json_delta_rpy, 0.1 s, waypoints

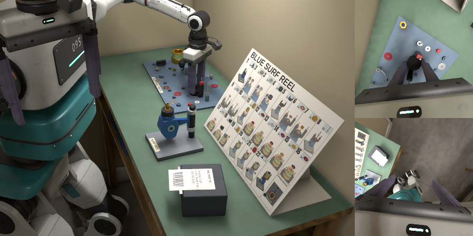R 243 -278 405, 0 0 -100, -63 -78 0, 128. L 372 468 34, 0 -1 -100, -37 -93 0, 49. Base. Camera 552 -786 757, -16 81 -56, 98 20 1

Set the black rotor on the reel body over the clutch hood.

{"right": {"position": {"x": 0.1, "y": 0.7, "z": -0.3}, "rotation": {"roll": -0.1, "pitch": 0.1, "yaw": 0.2}}, "left": {"position": {"x": -0.1, "y": 0.0, "z": 0.4}, "rotation": {"roll": 0.5, "pitch": 0.2, "yaw": 0.3}, "grip": 0.07}}
